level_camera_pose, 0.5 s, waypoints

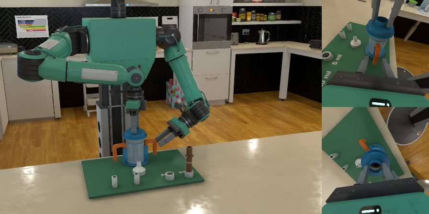R -103 475 1339, -1 100 -1, 12 1 99, 40. L -7 547 1375, -80 53 -29, -34 0 94, 40. Base. Camera 1515, 0 28 96, 100 0 0
R474619585499600499512501599040 L498637594420553471466500594040 B500500500

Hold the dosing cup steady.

R474622585499600499512502599035 L490642592423553465459500591040
